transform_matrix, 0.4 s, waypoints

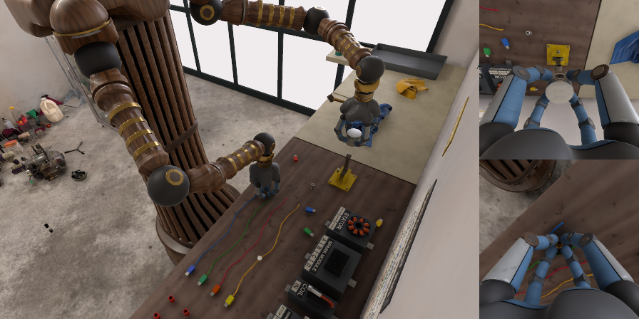R 500 18 23, 0 0 -100, 99 13 0, 15, tips 0 -16 179, 17 0 180, 0 18 180, -18 0 180. L 736 276 256, 1 2 -100, -75 66 1, 47, tips 0 33 178, 33 0 178, 0 -33 178, -34 0 178. Base. Camera 945 -613 1016, -47 52 -71, 79 61 -8
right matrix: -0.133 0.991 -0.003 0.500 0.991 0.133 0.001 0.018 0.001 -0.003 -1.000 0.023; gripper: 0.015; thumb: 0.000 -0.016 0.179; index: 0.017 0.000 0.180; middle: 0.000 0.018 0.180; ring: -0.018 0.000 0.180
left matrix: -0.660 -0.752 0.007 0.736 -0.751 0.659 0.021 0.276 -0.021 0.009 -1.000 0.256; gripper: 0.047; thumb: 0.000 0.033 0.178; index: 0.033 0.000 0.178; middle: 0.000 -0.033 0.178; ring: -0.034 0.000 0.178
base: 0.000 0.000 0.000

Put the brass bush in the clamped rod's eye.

right matrix: -0.134 0.991 -0.003 0.500 0.991 0.134 0.001 0.018 0.001 -0.003 -1.000 0.025; gripper: 0.000; thumb: 0.000 -0.008 0.175; index: 0.006 0.000 0.173; middle: 0.000 0.006 0.173; ring: -0.005 0.000 0.173
left matrix: -0.660 -0.752 0.007 0.736 -0.751 0.660 0.021 0.276 -0.021 0.009 -1.000 0.256; gripper: 0.032; thumb: 0.000 0.021 0.172; index: 0.015 0.000 0.170; middle: 0.000 -0.016 0.171; ring: -0.015 0.000 0.169
